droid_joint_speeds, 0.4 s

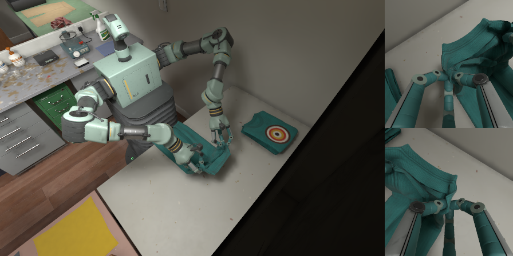R joints 117 26 -125 99 -116 45 -23, 638 -81 119, 57 26 -78, 16 -96 -21, 1, tips 0 -10 143, 6 5 141, -6 5 141. L joints 119 25 -126 100 -116 45 -20, 633 78 120, 57 -25 -78, -15 -97 20, 2, tips 0 10 143, 7 -5 142, -7 -5 142. Torso joints 244. Base. Camera 932 -343 901, -48 39 -78, 68 73 -6

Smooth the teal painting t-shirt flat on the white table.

[0.17, 0.20, 0.06, 0.54, -0.56, 0.20, 0.46, 0.86, 0.000, 0.000, 0.000, 0.000, 0.000, 0.000, 0.000, 0.000, 0.000, 0.18, 0.16, 0.07, 0.54, -0.57, 0.22, 0.49, 0.85, 0.000, 0.000, 0.000, -0.001, 0.002, -0.003, 0.000, 0.000, 0.000, 0.000, 0.000, 0.000, 0.000]
